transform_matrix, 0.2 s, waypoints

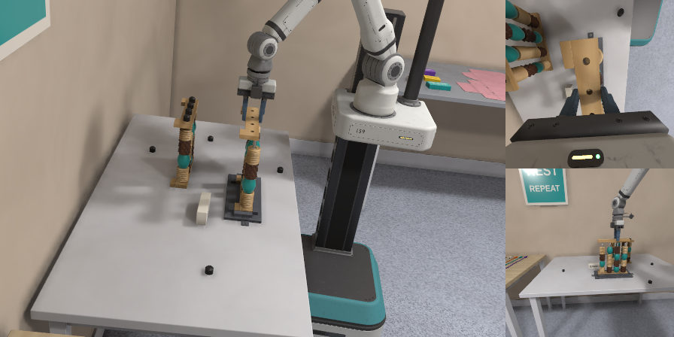R 370 -405 277, -1 -1 -100, -9 100 -1, 40. Base. Camera 1951 -324 916, -89 -3 -46, -10 99 12
matrix: -0.996 -0.095 -0.006 0.370 -0.094 0.995 -0.008 -0.405 0.007 -0.007 -1.000 0.277; gripper: 0.040
base: 0.000 0.000 0.000

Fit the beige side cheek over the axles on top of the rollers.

matrix: -0.996 -0.088 -0.007 0.369 -0.088 0.996 -0.009 -0.395 0.007 -0.008 -1.000 0.270; gripper: 0.001
